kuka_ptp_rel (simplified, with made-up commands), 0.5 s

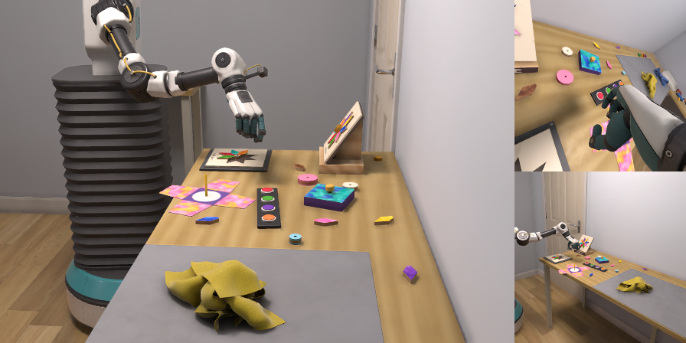R joints 31 49 70 17 -79 44, 473 -672 104, -3 0 -100, 49 -87 -1, 22, tips 17 21 107, 17 73 108, 7 43 74, -10 40 66, -21 39 59. Torso joints 319. Base. Camera 453 -2221 568, 2 94 -33, 100 -3 -1

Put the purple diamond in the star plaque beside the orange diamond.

PTP_REL {A1 10.70, A2 -0.71, A3 -12.27, A4 -1.09, A5 4.77, A6 -3.64}
GRIP(22.1)
